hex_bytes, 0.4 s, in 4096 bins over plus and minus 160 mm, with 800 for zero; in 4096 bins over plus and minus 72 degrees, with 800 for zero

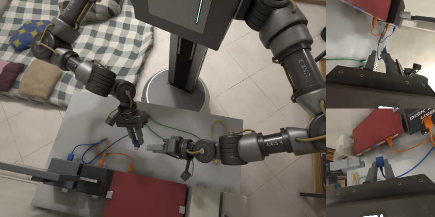R -97 753 146, 19 69 -70, -90 41 15, 20. L -37 736 114, -84 52 11, -52 -85 10, 27. Base. Camera 885, 0 94 35, 100 0 0

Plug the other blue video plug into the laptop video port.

71C6F7B206847F76D1FFF7875ED56AA868F185DC1C800800800
